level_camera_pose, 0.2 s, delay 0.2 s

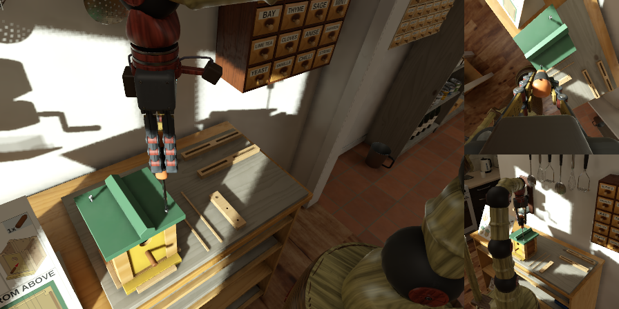R -85 374 397, 1 100 -1, -10 1 99, 31. Base. Camera 739, 7 67 74, 100 -10 0
R479594349501600499490501599031 B500500500

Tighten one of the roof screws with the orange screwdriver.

R478593350500600500417500555000
